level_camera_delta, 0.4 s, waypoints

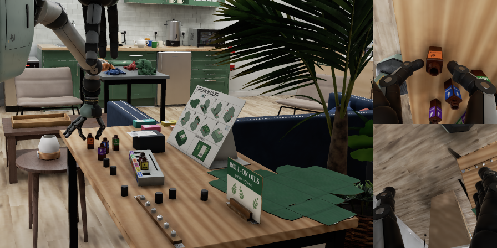R -161 68 856, 0 100 0, -5 0 100, 126, tips 0 -75 145, 23 74 147, 0 74 147, -23 74 147. L -396 511 1921, -3 100 -1, 93 3 38, 37, tips 0 29 145, 23 -102 129, 0 -25 147, -23 -102 129. Base. Camera 566, 1 22 97, 100 -3 0

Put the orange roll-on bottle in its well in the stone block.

R499500499500500500500t500500500i500500500m500500500r500500500 L499504500500500500473t500492500i500500500m500509500r500500500 B500500500
